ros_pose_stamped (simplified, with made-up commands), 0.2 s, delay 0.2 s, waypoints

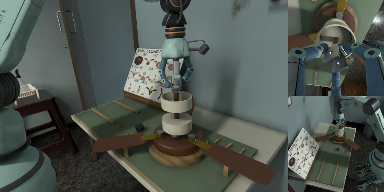R 380 -336 1019, 0 1 -100, -87 49 0, 36, tips 0 -26 146, 21 13 145, -23 13 146. Base. Camera -122 -612 1198, 72 60 -35, 61 -79 -8
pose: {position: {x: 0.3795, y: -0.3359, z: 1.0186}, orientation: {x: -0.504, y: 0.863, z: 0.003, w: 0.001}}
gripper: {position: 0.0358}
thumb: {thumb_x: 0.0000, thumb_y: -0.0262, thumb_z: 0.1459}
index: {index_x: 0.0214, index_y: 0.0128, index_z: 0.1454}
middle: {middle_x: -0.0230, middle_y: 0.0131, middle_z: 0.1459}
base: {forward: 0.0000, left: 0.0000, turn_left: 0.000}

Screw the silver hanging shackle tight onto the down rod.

pose: {position: {x: 0.3813, y: -0.3349, z: 1.0184}, orientation: {x: -0.596, y: 0.803, z: 0.003, w: 0.000}}
gripper: {position: 0.0566}
thumb: {thumb_x: 0.0000, thumb_y: -0.0391, thumb_z: 0.1460}
index: {index_x: 0.0341, index_y: 0.0190, index_z: 0.1457}
middle: {middle_x: -0.0331, middle_y: 0.0192, middle_z: 0.1461}
base: {forward: 0.0005, left: 0.0001, turn_left: 0.000}
